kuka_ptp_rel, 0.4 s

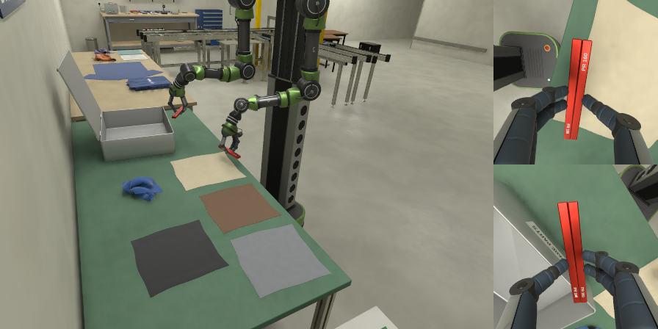R joints 15 -11 109 -26 -68 -137, 423 -357 172, 0 1 -100, -58 82 1, 18, tips 0 -18 145, 12 17 146, -12 17 146. L joints -37 -12 94 -28 -50 -133, 387 43 72, 0 0 -100, 100 -3 0, 18, tips 0 17 145, 12 -18 146, -12 -18 146. Torso joints 816. Base. Camera 1318 1084 817, -62 -60 -51, -72 70 4

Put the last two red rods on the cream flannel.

R: GRIP(3.1)
L: GRIP(3.4)
SET_base({forward 8.5, left 15.0, turn_left -1.51})
